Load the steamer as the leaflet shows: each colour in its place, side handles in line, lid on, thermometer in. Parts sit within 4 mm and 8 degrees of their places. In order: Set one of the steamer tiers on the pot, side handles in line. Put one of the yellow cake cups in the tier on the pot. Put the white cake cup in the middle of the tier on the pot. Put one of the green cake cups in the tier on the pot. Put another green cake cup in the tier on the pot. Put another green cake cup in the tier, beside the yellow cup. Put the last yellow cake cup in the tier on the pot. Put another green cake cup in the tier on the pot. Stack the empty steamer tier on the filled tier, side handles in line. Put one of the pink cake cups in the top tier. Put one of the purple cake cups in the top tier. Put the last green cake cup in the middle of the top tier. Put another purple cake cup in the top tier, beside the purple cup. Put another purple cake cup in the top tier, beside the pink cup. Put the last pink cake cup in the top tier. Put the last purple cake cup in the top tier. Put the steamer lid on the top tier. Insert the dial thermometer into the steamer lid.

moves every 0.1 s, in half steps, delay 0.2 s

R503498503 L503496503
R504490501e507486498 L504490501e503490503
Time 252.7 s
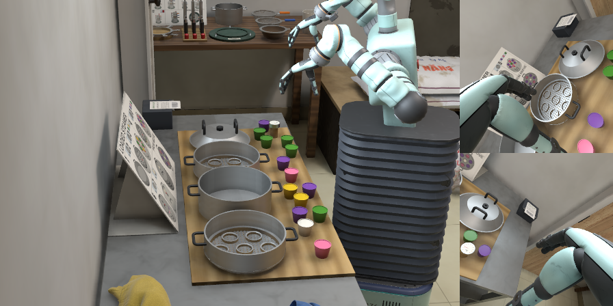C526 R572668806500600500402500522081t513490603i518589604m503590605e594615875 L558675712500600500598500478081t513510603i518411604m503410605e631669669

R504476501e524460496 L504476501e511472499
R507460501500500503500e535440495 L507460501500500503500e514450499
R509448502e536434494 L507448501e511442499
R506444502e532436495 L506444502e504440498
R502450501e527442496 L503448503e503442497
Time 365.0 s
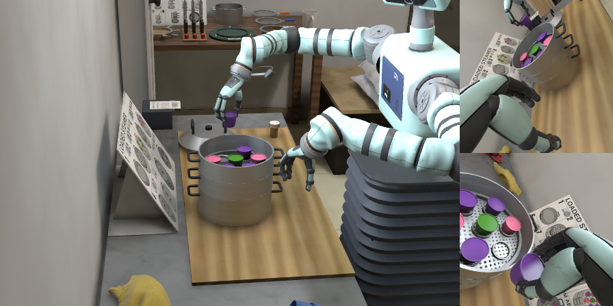C526 R504686686500600500424500435034t513515604i517562606m503561605e553652768 L546686592500600500564500423056t512495604i518427606m504426605e626649546

R491556467499512502500
R499548494
R503528505
R503508505
hold
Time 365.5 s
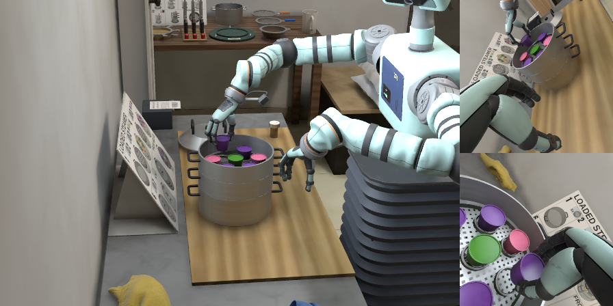C526 R500699672500600500418500443034t513515604i517562606m503561605e550659754 L546686592500600500564500423056t512495604i518427606m504426605e626649546

R502498501
hold
hold
R501498506 L502496504
R501498508 L502496507
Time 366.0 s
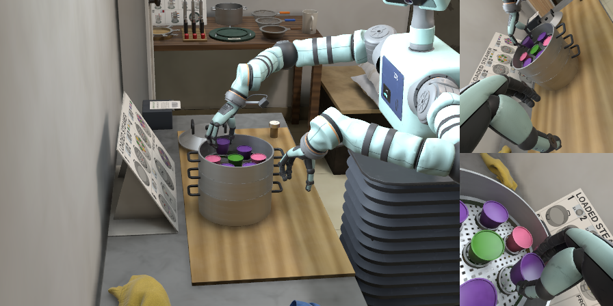C526 R500700672500600500418500443034t513515604i517562606m503561605e550660754 L546686592500600500564500423056t512495604i518427606m504426605e626649546

hold
hold
hold
R504508498
R505522497
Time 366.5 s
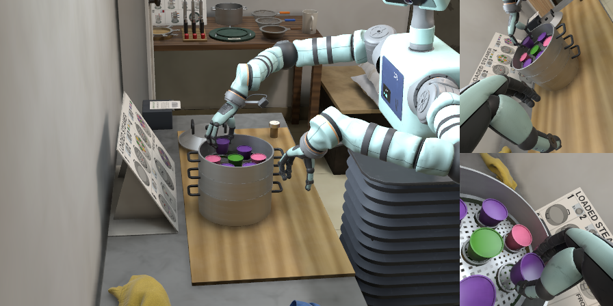C526 R500700673500600500418500443034t513515604i517562606m503561605e550660754 L546686592500600500564500423056t512495604i518427606m504426605e626649546

R504526498
R503522503
R502510504
hold
hold
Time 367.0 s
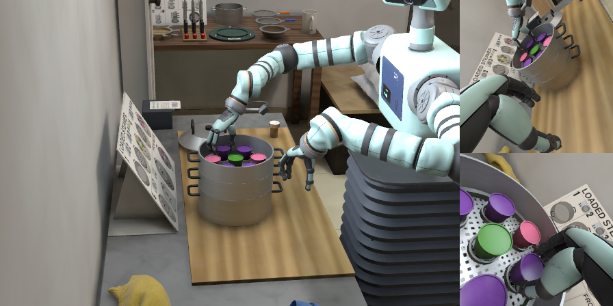C526 R500706672500600500418500443034t513515604i517562606m503561605e550663754 L546686592500600500564500423056t512495604i518427606m504426605e626649546

R503498503500498500500t500513498i500491498m501496499
Rt500504500i500497500m500499500
R502496501500498500500t500499500i500501500m500501500
Rt500499500i500502500m500501500
Rt500499500i500502500m500502500
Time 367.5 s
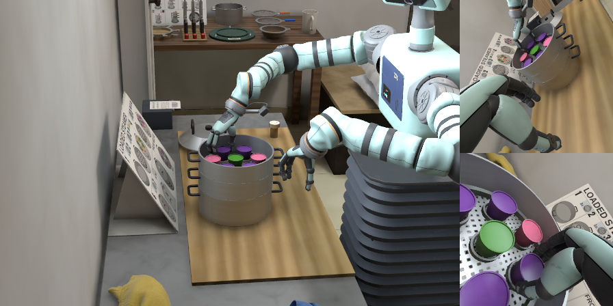C526 R500706672500600500418500442037t513513605i518563606m503562605e551663754 L546686592500600500564500423056t512495604i518427606m504426605e626649546

Rt500498500i500502500m500502500
Rt500495500i500506500m500507500
R502494504t500491500i500509500m500510500
R502476504t500494500
R502452507500498500500
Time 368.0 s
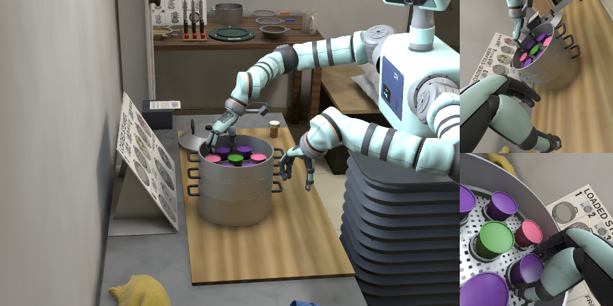C526 R500706672500600500419500442045t513510605i518568606m503567606e551663754 L546686592500600500564500423056t512495604i518427606m504426605e626649546

R498434527500494500500
R495430553500488500500m501501500
R491450580500486500500 L502496504
R488476599500488500500
R486496605498490499500
